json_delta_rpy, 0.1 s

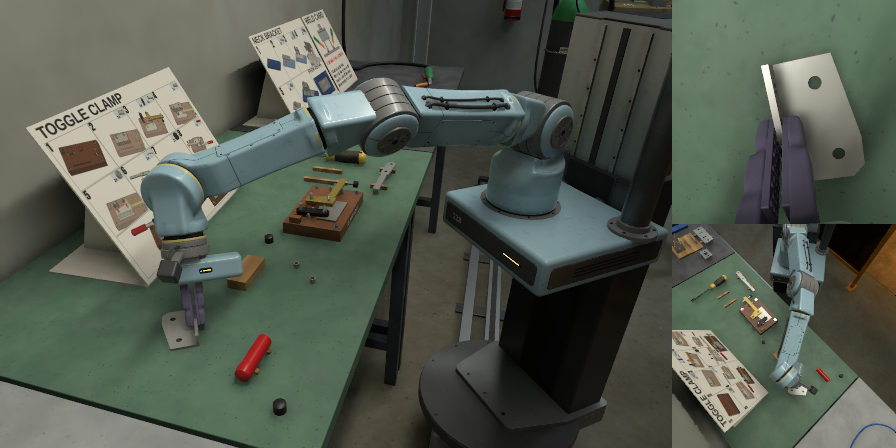R 783 135 870, 6 41 -91, 99 -12 1, 3. Base. Camera 823 767 1363, -34 -80 -49, -92 39 1

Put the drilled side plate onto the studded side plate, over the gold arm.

{"arm": {"position": {"x": -0.1, "y": 0.3, "z": 4.0}, "grip": 0.00}}
